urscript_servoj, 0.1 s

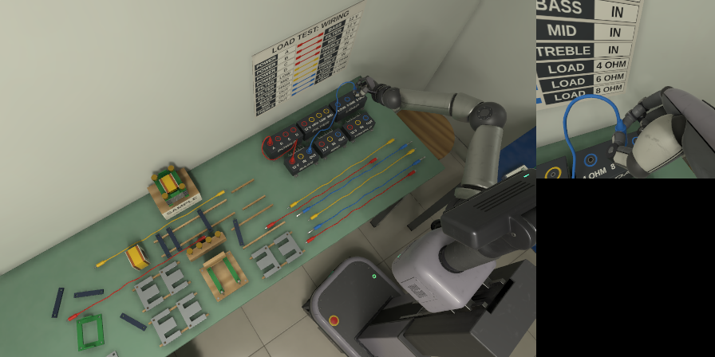R joints 129 57 21 88 47 26 -42, 622 -389 177, 54 31 -78, 52 -86 2, 1, tips 16 28 91, 15 48 92, 5 37 53, -8 36 47. Torso joints 797. Base. Camera 232 446 1329, 28 -28 -92, -69 -72 1
servoj([2.2481, 0.9941, 0.3633, 1.5309, 0.8211, 0.4460, -0.7277])
rq_move(251)
set_thumb([0.016, 0.028, 0.091])
set_index([0.015, 0.048, 0.092])
set_middle([0.005, 0.037, 0.053])
set_ring([-0.008, 0.036, 0.047])
set_torso([0.797])
set_base([0.000, 0.000, 0.0000])

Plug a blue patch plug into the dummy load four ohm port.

servoj([1.9788, 1.0238, 0.6338, 1.4315, 0.5383, 0.4202, -0.3898])
rq_move(255)
set_thumb([0.017, 0.046, 0.081])
set_index([0.019, 0.031, 0.080])
set_base([0.000, 0.000, -0.0001])
